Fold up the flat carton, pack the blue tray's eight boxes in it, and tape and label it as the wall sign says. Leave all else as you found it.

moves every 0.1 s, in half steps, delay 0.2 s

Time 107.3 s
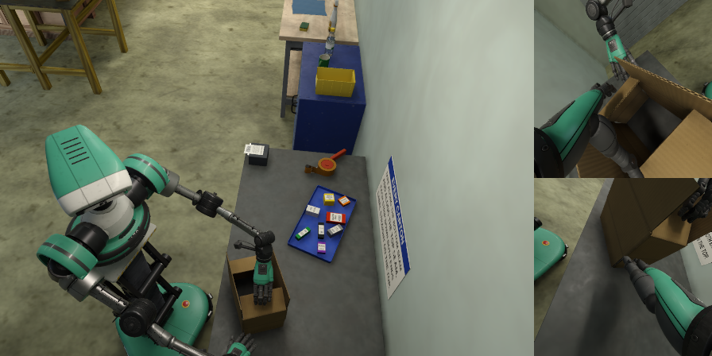C550 R486886347494599489543512590030t555604575i526644597m505654602r483641602l460623585e409808360 L508856412500600510504490599096t515536606i521370607m504370608r487369604l469376585e454824487

hold
L503500503
R500500500
hold
hold
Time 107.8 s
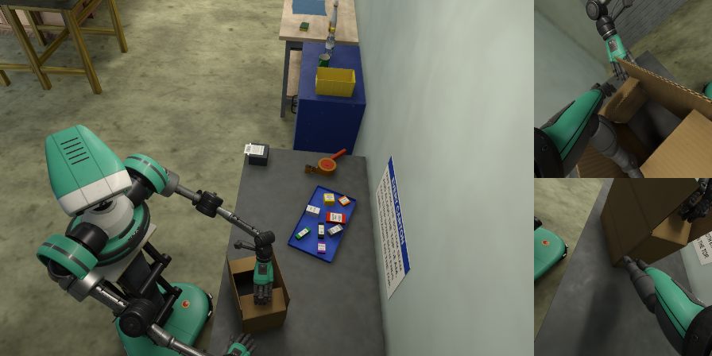C550 R486886347494599489543512589030t555604575i526644597m505654602r483641602l460623585e410808360 L509856413500600510504490599096t515536606i521370607m504370608r487369604l469376585e454824487

hold
R504498506
R507496514
R512494522500498500500e520478524
R516494528e512488518
R516494535501500498500e484528496 L498498504
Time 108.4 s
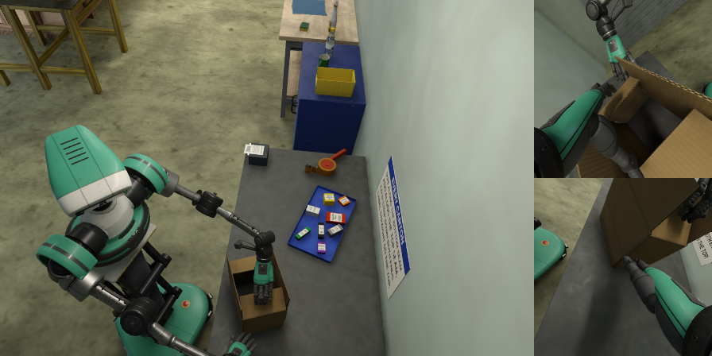C550 R487886349494599489543512590030t555604575i526644597m505654602r483641602l460623585e412806362 L509856413500600510504490599096t515536606i521370607m504370608r487369604l469376585e454824487

R504498536501502498500 L498498510
R484498532500508500500 L496498516498500499500
R468498534500512500500 L492500520
R460498538500514500500i501501499 L492498525497502501500
R456498542503514499500i502501499 L493496532
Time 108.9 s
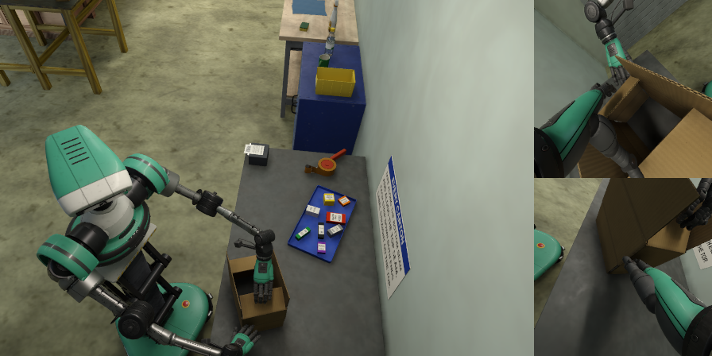C550 R487885356494599489546513588029t555604575i525643597m505654602r483641602l460623585e401820356 L508856415500600509504491599096t515536606i521370607m504370608r487369604l469376585e453825490

R455498546503516499500 L494498534497500501500
R454498548500518500500 L492498534
R457498551500518500500 L491498533498500499500
R459498552502516501500i501501498 L492498534
R461500551502516501500 L492500534497502501500
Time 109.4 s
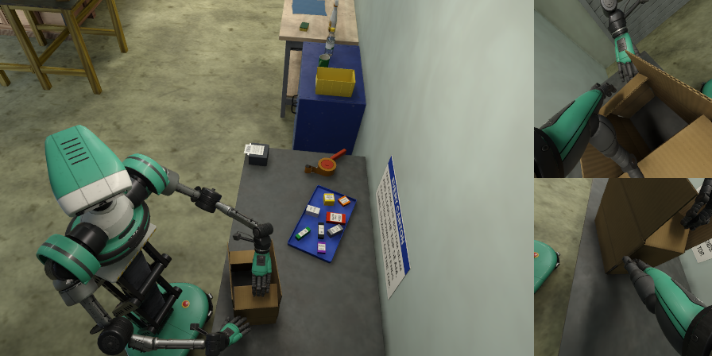C550 R475885368493599490560512579029t555604575i527643598m505654602r483641602l460623585e383832351 L506855423500600507505493600096t515536606i521370607m504370608r487369604l469376585e451827497

R462500549502518501500 L492498534
R464498539500516500500 L492498529497500501500
R467494517500510500500 L495498522
R464486498500506500500 L497500512
R451472488
